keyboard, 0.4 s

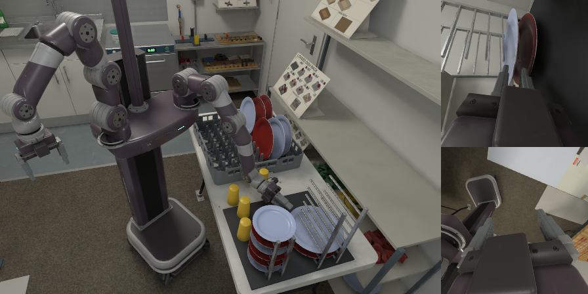R -530 644 643, 0 100 0, -70 -1 -72, 94. L 321 995 768, 70 22 -67, -16 97 15, 26. Base. Camera 1083, 2 65 76, 100 -3 0

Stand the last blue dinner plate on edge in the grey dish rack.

L> d18 f6 s18
